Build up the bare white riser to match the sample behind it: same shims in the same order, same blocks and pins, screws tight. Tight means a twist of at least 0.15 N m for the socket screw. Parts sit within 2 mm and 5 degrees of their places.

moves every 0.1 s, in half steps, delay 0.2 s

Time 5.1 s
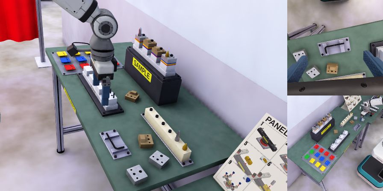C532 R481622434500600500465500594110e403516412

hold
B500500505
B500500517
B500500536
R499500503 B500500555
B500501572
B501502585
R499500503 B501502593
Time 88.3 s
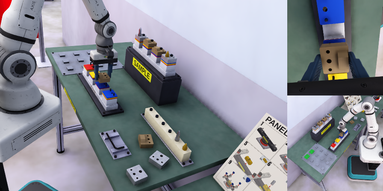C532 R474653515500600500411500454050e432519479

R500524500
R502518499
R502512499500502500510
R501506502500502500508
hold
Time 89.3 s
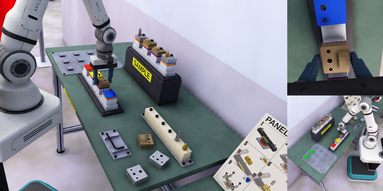C532 R474659515500600500411500455058e437521483

R501442497500502500500
R505434493500504500500
R513452481500514500500
R524478466500524500508
R539500448500540500500
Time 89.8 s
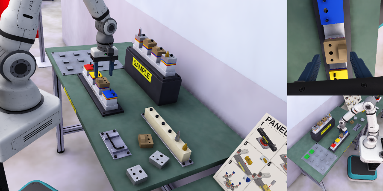C532 R475648514500600500410500456058e429517476

R551514431498552501500
R557522420498560501500
R561524415500564500500
R562524413499566498500
R563524410499566498500
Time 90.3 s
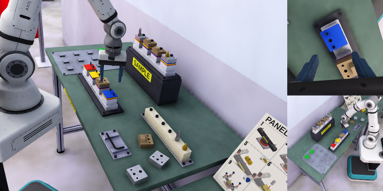C532 R486647498499600500400500495066e433517471

R564526412497566499500
R562526413497566499500
R562526413497564499500
R564526412499564498500
R564528412500566500500
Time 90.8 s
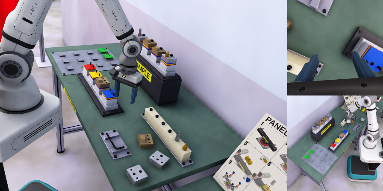C532 R502654474500600500416500555066e447522464

R562528413500566500500
R557528420497560499500
R549528430497552499500
R538526449497538499500
R526524466499526498500
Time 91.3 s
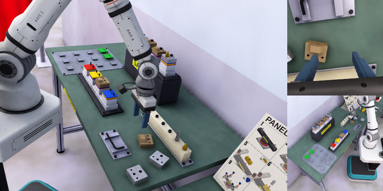C532 R519661451500600501462499593066e462530453

R514520482499514498500
R504514494
R502506499
R500500500500500500500
R500500500
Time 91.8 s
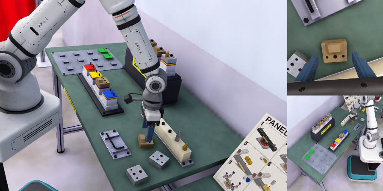C532 R525667442500600500483500599066e469535449

hold
hold
hold
R502514499
R502528499
R502536499
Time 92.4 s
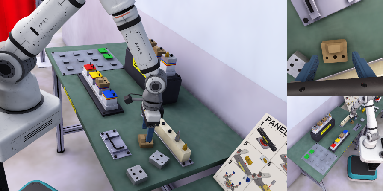C532 R525668442500600500483500599066e469535449

R500536500
R500526500
R500514500
R498506501
hold
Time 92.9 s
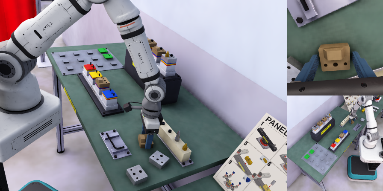C532 R525676442500600500483500599066e474540448

R500500500
hold
R500500500500502500460
R500500500500502500460
R500500500500500500460
R500500500500500500460
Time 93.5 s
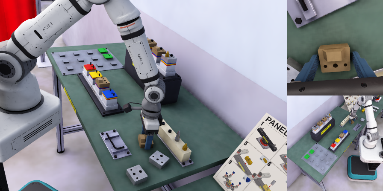C532 R525677442500600500484500599066e475540448

R500500500500500500460
R500500500500500500490
R500496500500500500490
R500482500500500500490
R500464500
R497442504
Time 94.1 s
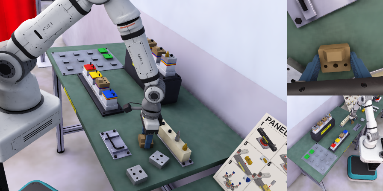C532 R525677442500600500484500599055e475540448

R492428511500498500500
R481438529500496500500
R468456549500496500500
R452468572500494500500
R440472588501492502500
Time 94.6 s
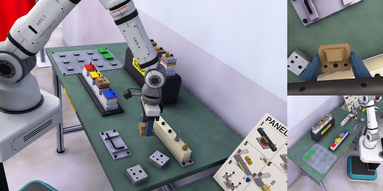C532 R523662445501600500483500598055e464532451

R433472596501490502500
R433474596501490502500
R433474596500490500500
R434476598500490500500
R434476598501490502500
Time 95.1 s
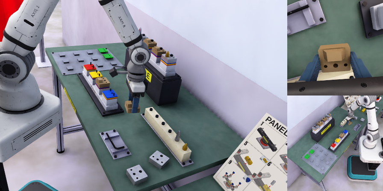C532 R507654469500600500475500597055e450523462

R434478598503490501500
R434484598503490501500
R433486601501490502500
R433492601501490502500
R433496601503490501500
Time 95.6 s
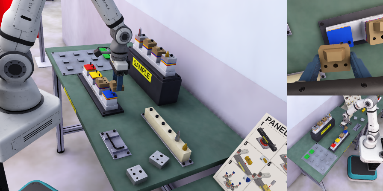C532 R489648496501600500466501594055e436518471

R432498599503490501500
R434500598501490502500
R443504585501492502500
R454508571501494502500
R470516548501494502500
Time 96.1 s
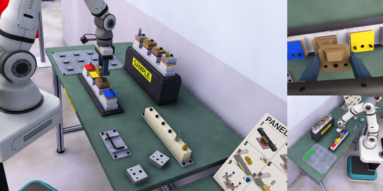C532 R471647523500600499458501591055e429518480

R482524528
R493522514
R498514505502500499500
R498506501
hold
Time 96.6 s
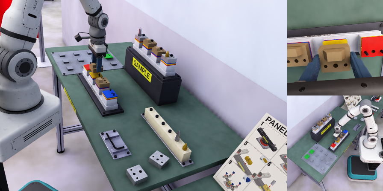C532 R464652535500600500454500589055e429521488

hold
hold
R502506499
R502514499
R500518500
R500518500
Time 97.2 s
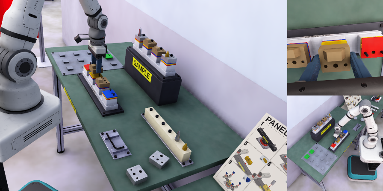C532 R464653535500600500454500589055e430521489

R500514500
R500510500500500500510
R500504500500500500509
hold
hold
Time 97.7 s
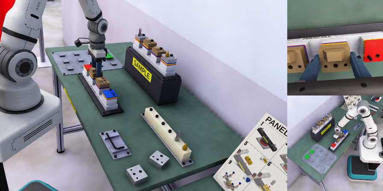C532 R464658535500600500454500589055e432523492

hold
hold
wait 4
R500480500
R502460499
R502440495500502500500
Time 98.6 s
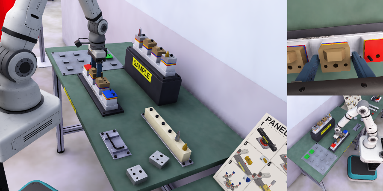C532 R464657535500600500454500589064e432523492

R505432491500506500500
R514452478500516500500
R526478461500526500500
R541500438498542501500
R552512420498556501500
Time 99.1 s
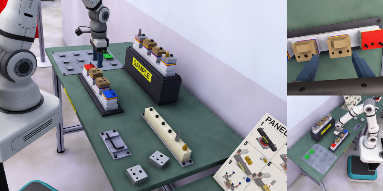C532 R466644531500600500462500593064e426518482

R560518407500562500500
R562520402499566498500
R564520401499568498500
R564520401499568498500
R564518401497568499500
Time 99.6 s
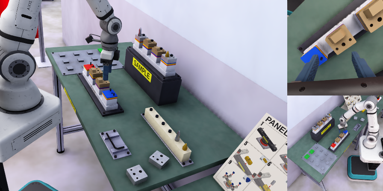C532 R481647507500600500516500599064e431517475

R564518401497566499500
R565520400499566498500
R565522400499568498500
R565524400498568501500
R565524400498568501500
